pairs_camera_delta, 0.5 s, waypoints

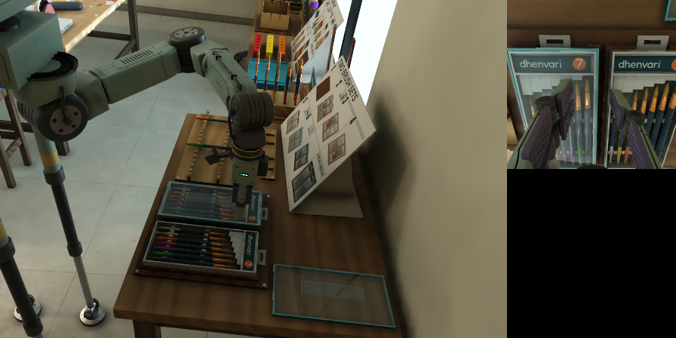R -29 81 937, -10 79 61, -6 61 -79, 44. Base. Camera 1517, 10 -79 -61

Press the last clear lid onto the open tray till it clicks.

position x=+143 y=+88 z=-91 rotation rx=-0.1 ry=+0.2 rz=-0.4 | base forward=+0 left=+0 turn_left=+0.0
